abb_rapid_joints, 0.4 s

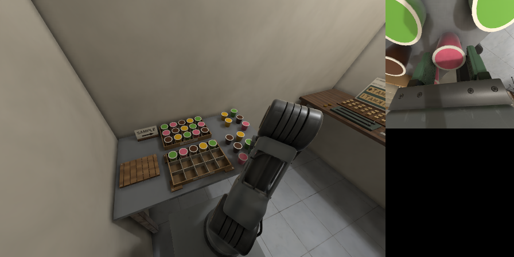R joints 53 25 112 0 43 -9, 315 -334 54, 0 0 -100, -69 -73 0, 57. Torso joints 430. Camera 18 141 662, 68 -22 -70, -31 -95 0
MoveAbsJ [52.6,24.7,112.2,-0.2,43.1,-9.0], vmax, fine, tool0;
g_MoveTo 56.7;
Set_torso [430.4];

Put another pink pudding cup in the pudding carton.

MoveAbsJ [52.6,24.6,112.2,-0.2,43.2,-9.1], vmax, fine, tool0;
g_MoveTo 50.7;
